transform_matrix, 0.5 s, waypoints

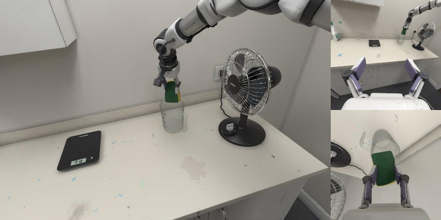R 699 -551 246, 17 -33 -93, 98 11 14, 44. L 546 281 338, 49 -86 -16, -86 -51 9, 96. Camera 364 29 562, 46 -71 -54, -86 -50 -8
right matrix: -0.055 0.984 0.171 0.699 0.937 0.110 -0.331 -0.551 -0.345 0.142 -0.928 0.246; gripper: 0.044
left matrix: 0.162 -0.857 0.490 0.546 -0.092 -0.508 -0.857 0.281 0.982 0.094 -0.161 0.338; gripper: 0.096

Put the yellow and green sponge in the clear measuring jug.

right matrix: -0.284 0.952 0.111 0.722 0.883 0.305 -0.357 -0.575 -0.374 -0.003 -0.927 0.235; gripper: 0.043
left matrix: 0.161 -0.857 0.489 0.546 -0.092 -0.507 -0.857 0.281 0.983 0.093 -0.161 0.338
